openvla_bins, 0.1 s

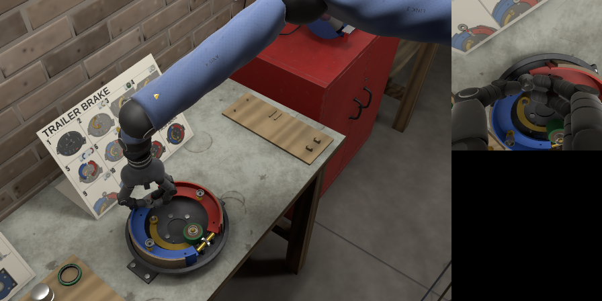R -210 145 1314, 1 67 74, 94 -25 22, 16, tips 0 -20 159, 15 19 160, -15 18 160. Base. Camera 1140, -1 -67 -74

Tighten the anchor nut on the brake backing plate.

128 128 128 128 128 128 27 128 128 128 128 128 128 128 128 128 128 128 128
